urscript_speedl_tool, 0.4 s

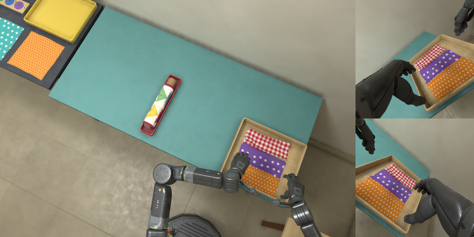R 523 1414 71, -4 100 9, 29 -7 96, 80, tips 15 -1 124, 22 94 125, 4 94 125, -12 94 122, -27 95 107. L 321 1414 164, 10 99 2, -54 7 -84, 80, tips 15 1 124, 21 -94 126, 4 -94 125, -13 -95 122, -28 -96 107. Base. Camera 1626, 1 96 28, 100 -1 0

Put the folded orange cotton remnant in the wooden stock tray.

halt
